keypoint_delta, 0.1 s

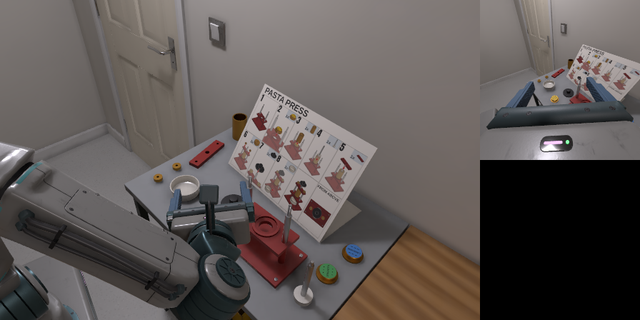R -44 432 418, -8 25 97, 99 -8 10, 105. Camera 1641, 1 65 76, 100 -2 0

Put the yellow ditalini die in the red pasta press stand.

R494528530504517493492520496
